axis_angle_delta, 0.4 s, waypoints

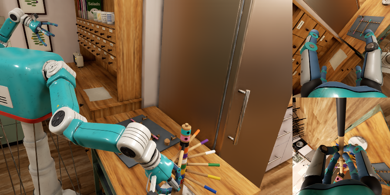R -193 -874 1148, 32 -45 -83, 59 78 -19, 13, tips 0 -14 122, 14 0 122, 0 13 123, -13 0 123. L 359 146 1455, 43 -72 -55, -80 -59 14, 126, tips 0 73 123, 73 0 123, 0 -73 123, -73 0 123. Base. Camera -629 -966 1628, 84 36 -41, 40 -91 2

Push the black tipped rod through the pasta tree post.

right position: 10.8 1.2 0.0; rotation: 0.19 0.98 -0.06 0.5; gripper: 0.0; thumb: 0.0 1.3 -0.7; index: -2.1 0.4 -1.3; middle: -0.1 -2.6 -1.9; ring: 2.4 0.3 -1.6
left position: 0.0 0.0 0.0
base: 0.0 0.0 0.0
